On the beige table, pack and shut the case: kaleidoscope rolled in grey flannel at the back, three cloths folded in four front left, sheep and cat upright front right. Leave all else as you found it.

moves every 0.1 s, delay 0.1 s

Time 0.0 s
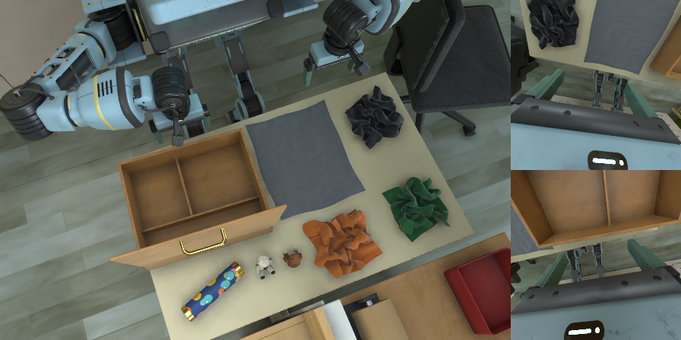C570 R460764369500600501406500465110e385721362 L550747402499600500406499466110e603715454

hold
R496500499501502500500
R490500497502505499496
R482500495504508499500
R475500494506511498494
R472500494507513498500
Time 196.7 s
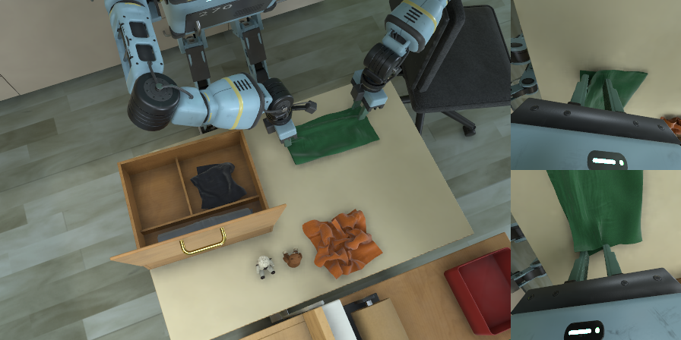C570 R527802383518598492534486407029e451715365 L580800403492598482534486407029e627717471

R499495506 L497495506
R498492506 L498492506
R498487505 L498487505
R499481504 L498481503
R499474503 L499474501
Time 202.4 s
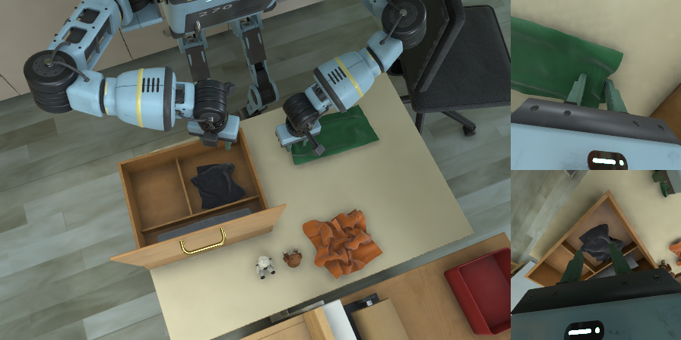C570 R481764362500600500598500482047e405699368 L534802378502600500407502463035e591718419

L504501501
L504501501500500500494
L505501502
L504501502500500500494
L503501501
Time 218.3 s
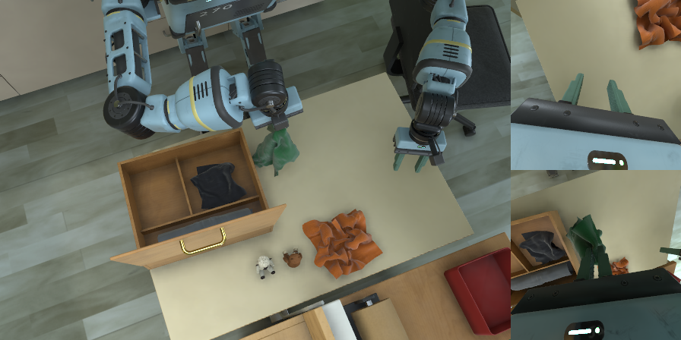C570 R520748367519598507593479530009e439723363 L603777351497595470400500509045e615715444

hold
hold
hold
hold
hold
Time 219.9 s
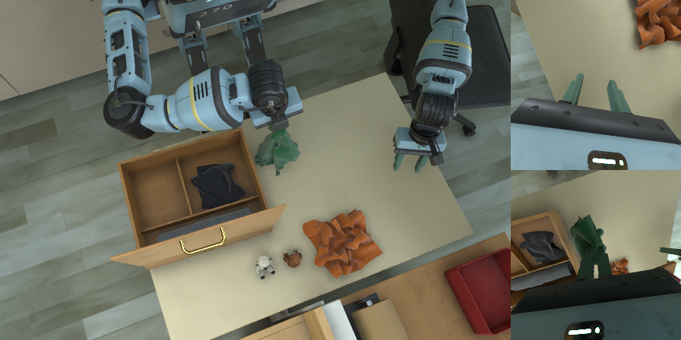C570 R520748367519598507593479530009e439723363 L603777351497595470400500509045e615715444

R503496501 L501496504495504502500
R506492503 L501494508493507503500
R508489504 L499493510491509504497
R509488504e509488501 L498491512490510505500
R510488505e508484501 L496490512490511505500e512502528
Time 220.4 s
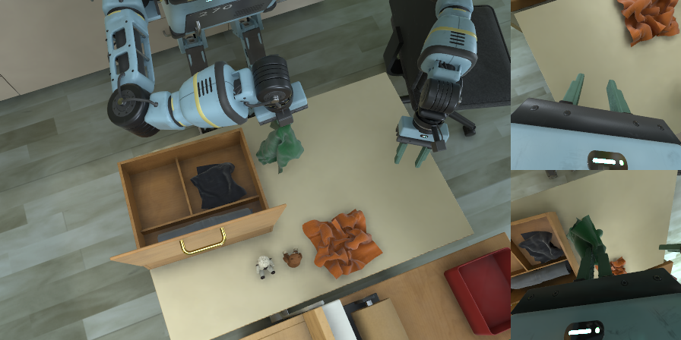C570 R524744368519598507593479530009e442719363 L603774355487589457403497522042e622717455

R511487505e510485502 L494489513490511505500
R512486505e511488503 L493488514491510505500
R513486506 L492489515491510505500
R515484507 L491486514490510505497
R515485507 L490487517490510505500
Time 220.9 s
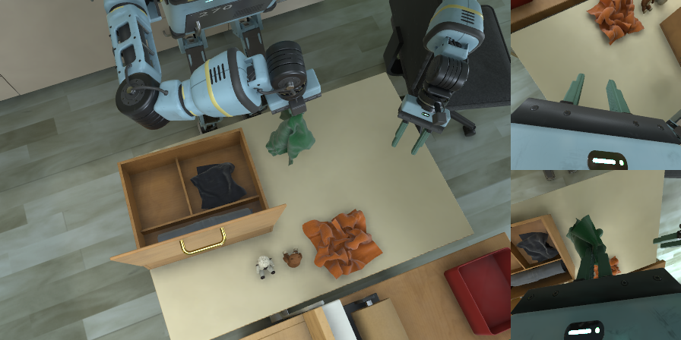C570 R530736371519598507593479530009e450712365 L599767363470578445409495542039e627719469

R516483507e516482507 L488485518490510505500
R518483509e515482508 L485484519490510505500
R520482510e520483510 L483483520490511505496
R521482510 L481483521491511505500
R522480510 L481481520491510505500
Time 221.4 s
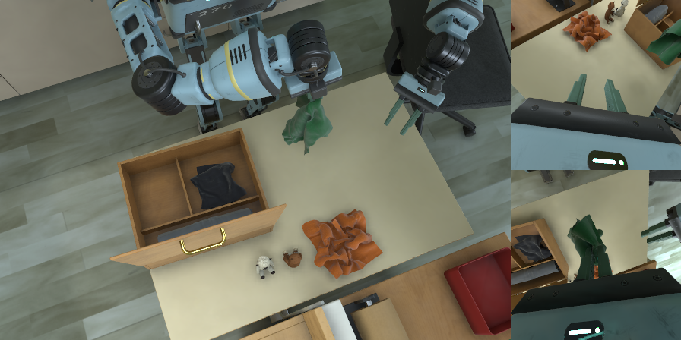C570 R541726376519598507593479530009e460703370 L590757374453564439420498560035e629721484

R518485509 L483486518492508504500
R513488506 L487489513494506503500
R507493503 L493494507
hold
hold
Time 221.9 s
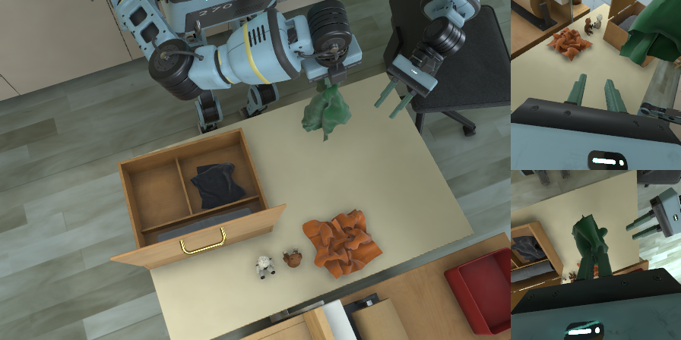C570 R547720379519598507593479530009e467699375 L585753380445556438426500567035e629721490

hold
hold
hold
hold
hold
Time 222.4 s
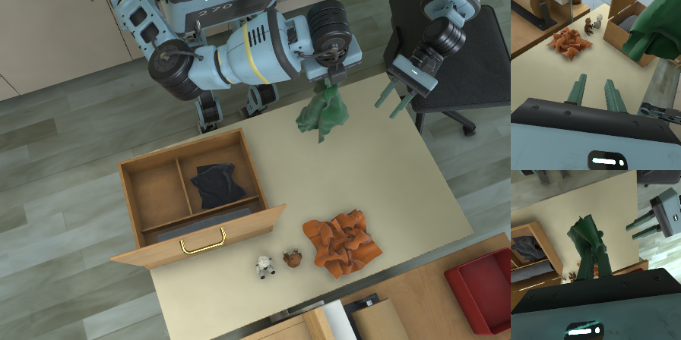C570 R547720379520598507593479530009e467699375 L585753380445556438426500567035e629721490

hold
hold
hold
hold
hold
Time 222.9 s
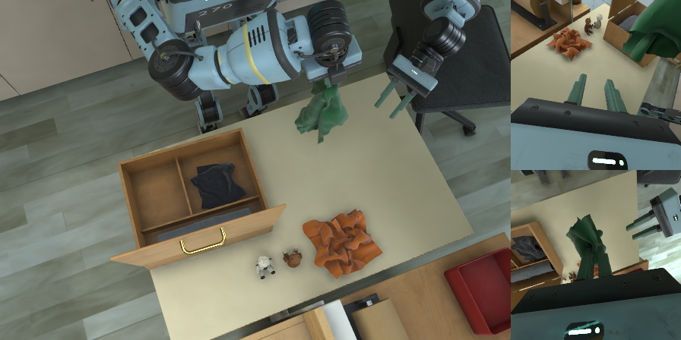C570 R547721379520598507593479530009e467699375 L585753380445556438426500567035e629721490

hold
hold
hold
hold
hold
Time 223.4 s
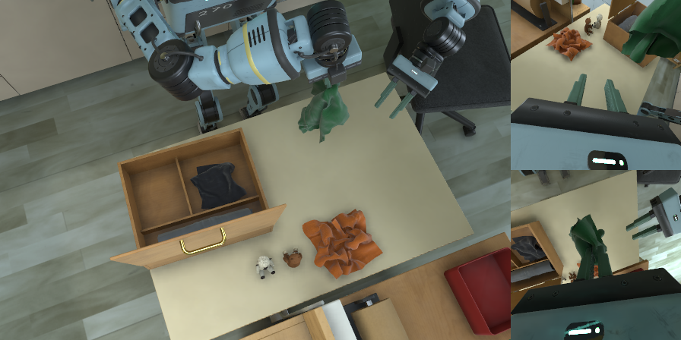C570 R547721379520598507593479530009e467699375 L585753380445556438426500567035e629721490

hold
hold
hold
hold
hold
hold
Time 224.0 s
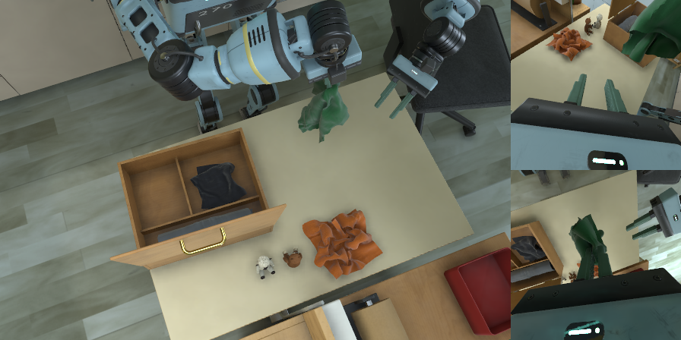C570 R547720379520598507593479530009e467699375 L585753380445556438426500567035e629721490

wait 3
R500500500500501500500
R500500500501504500500
R500500500501507501500
R500500500501512502500
R501500500500515502500
R501500499500516502500
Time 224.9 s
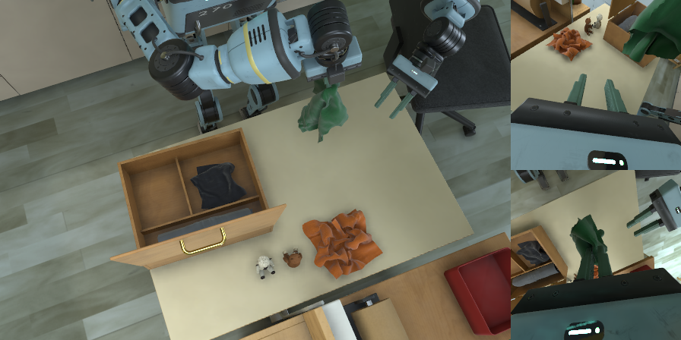C570 R547721379519598506597481516009e467698375 L585753380445556438426500567035e629721490

R500500499501517503500e500494503
R500500500501517503500e499489504
R500500500501517502500e500486504
R500499500501517502500
R499500499501517502500 L499500500
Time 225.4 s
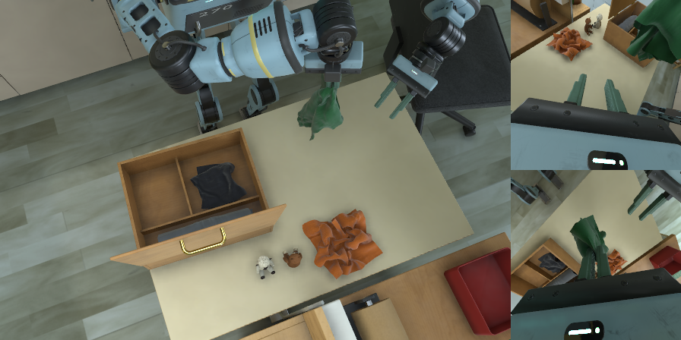C570 R547720379515599501598485484002e468693377 L585753380445556438426500567035e629722490

R500500500501517502500
R500500500501517503500
R500500500501517503500
R500500500501517502500
R500500500501516502500e503494504
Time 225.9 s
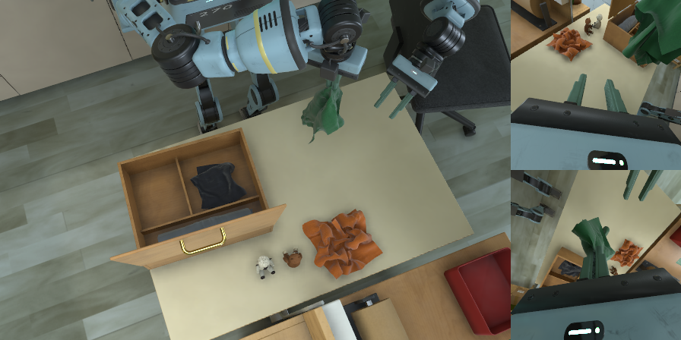C570 R547720379510599499588491453002e470692379 L584753380445556438426500567035e629722490

R500500500501516503500
R500500500501517503500
R500501501501517502500
R500500501501517502500
R500500500501517502500
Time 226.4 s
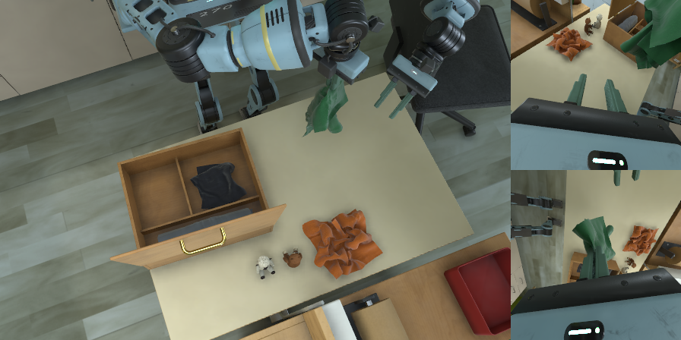C570 R547721379505600499568495427002e472690381 L584753380445556438426500567035e629722490

R500500500501517503500
R500500500501516503500
R500500500501513502500
R500500500501510501500
hold
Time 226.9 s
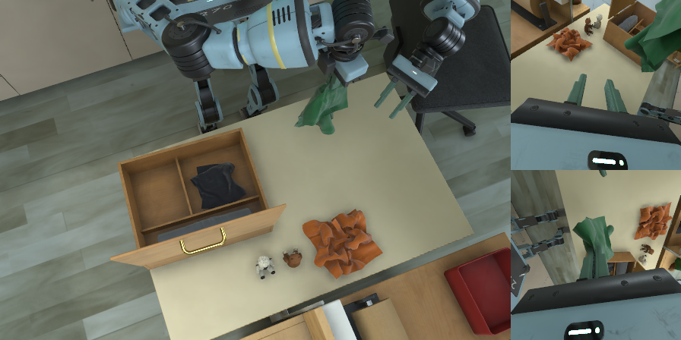C570 R547721379500600500545500411002e474690383 L585753380445556438426500567035e629722490

hold
hold
hold
hold
hold
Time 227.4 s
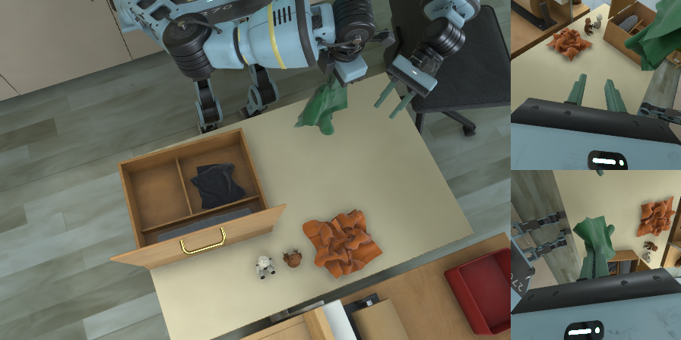C570 R547721379500600500543500410002e474690383 L584753380445556438426500567035e629722490

hold
hold
hold
hold
hold
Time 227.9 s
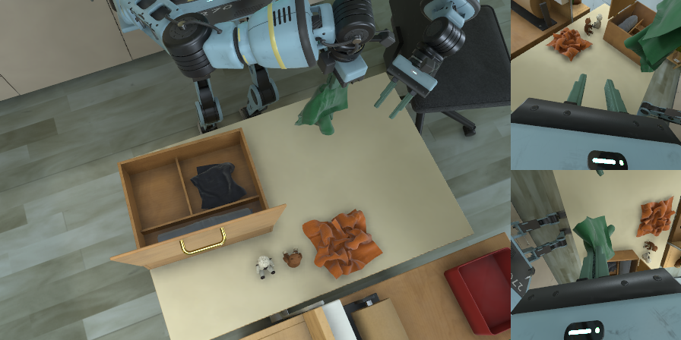C570 R547721379500600500543500410002e474690383 L584753380445556438426500567035e629722490

hold
hold
hold
hold
hold
hold
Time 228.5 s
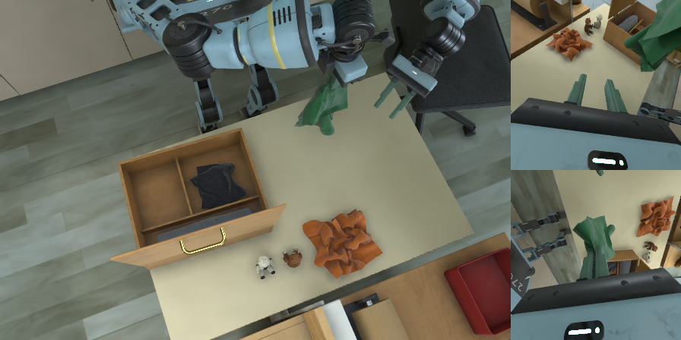C570 R547721379500600500543500410002e474690383 L584753380445556438426500567035e629722490

hold
L499496503497502500500
L497492506493503500497
L494488508490505500500
L491486509487507500500
L489486507486507500500
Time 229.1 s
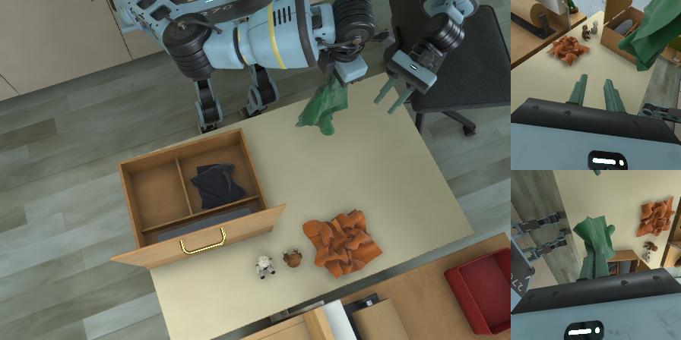C570 R547721379500600500543500410002e474690383 L583749382441549436430509571032e629722495

L489486505486507500497
L488488503486508501500
L487489501486508501500
L486490499486507500500
L485492498486507500497
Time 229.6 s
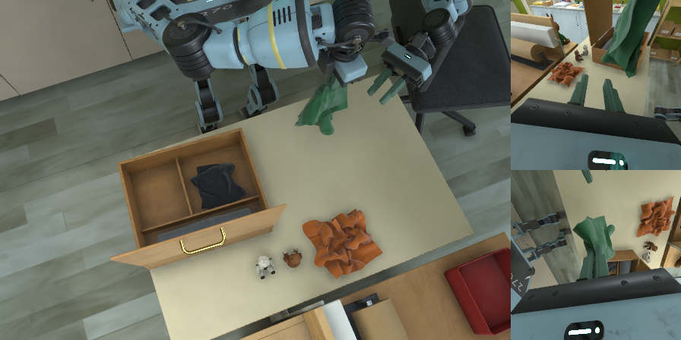C570 R547721379500600500543500410002e474690383 L576742384432531433440528575029e629725496

L484494497486508500500
L483495495486508500500
L478496490485508500500
L473497485486507500500e497522475
L472499482491505500500e495524472
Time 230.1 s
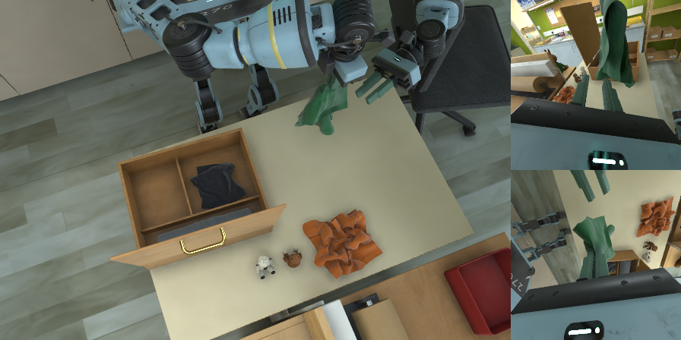C570 R547721379500600500543500410002e474690383 L566739381423514438451549572026e628732488

R499500500500501500500 L474501483496502500500e494521474
L480502486e494517479
L486502490e495512485
L493501494
hold
